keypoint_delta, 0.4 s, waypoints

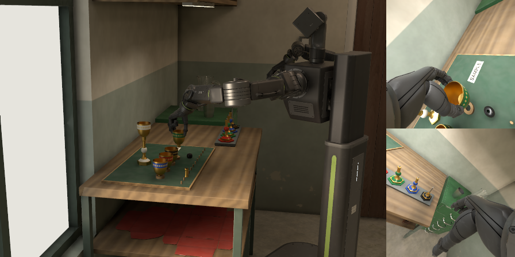R 450 364 2627, 0 100 0, -90 0 43, 81, tips 13 -10 103, 18 89 104, 3 90 105, -11 90 102, -24 88 86. L -54 509 2069, 0 100 0, 78 1 -63, 48, tips 13 -7 105, 20 -68 105, 5 -68 105, -8 -34 51, -18 -34 46. Base. Camera 1394, 0 23 97, 100 -1 0

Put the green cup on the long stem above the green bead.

R500500500t500500500 L554469592480500500522501500t501493500i500502500m500504500r500499498l500500499 B500500500
